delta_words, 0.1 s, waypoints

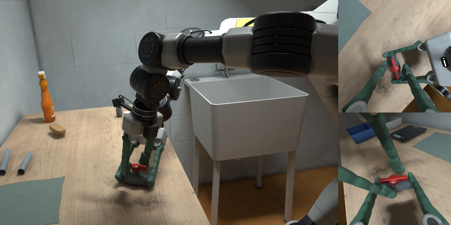R -113 459 761, -28 56 -78, -94 0 33, 80. L -110 421 768, -23 96 16, 72 5 69, 46. Camera 483, -1 33 94, 100 4 0

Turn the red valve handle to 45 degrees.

R right 0 tipaway 0 close 10 L left 1 down 3 away 1 tipaway 0
